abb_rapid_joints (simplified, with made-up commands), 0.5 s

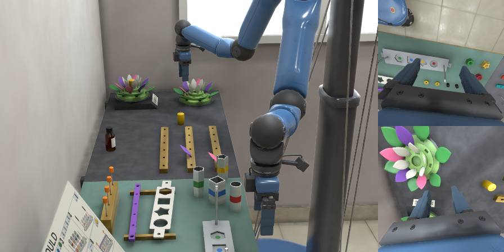R joints 42 17 86 -2 -102 -55, 427 -531 976, 1 -4 -100, -23 97 -4, 49. L joints 70 28 80 0 -108 -70, 255 699 1029, 0 0 -100, 0 100 0, 94. Torso joints 831. Base. Camera 446 1746 1729, -2 -92 -40, -100 2 -1
T_ROB_R: MoveAbsJ [41.5,17.4,86.5,-1.7,-102.0,-55.3], v10, fine, tool0;
T_ROB_R: g_MoveTo 49.1;
T_ROB_L: MoveAbsJ [70.1,27.5,80.3,0.0,-107.8,-70.1], v10, fine, tool0;
T_ROB_L: g_MoveTo 94.0;
Set_torso [830.7];
Set_base [0.0,0.0,0.0];

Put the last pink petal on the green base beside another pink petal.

T_ROB_R: MoveAbsJ [26.8,0.8,108.1,-0.9,-105.9,-37.4], v300, fine, tool0;
T_ROB_L: MoveAbsJ [70.1,27.5,80.2,0.0,-107.8,-70.1], v10, fine, tool0;
Set_base [-0.1,0.0,0.0];
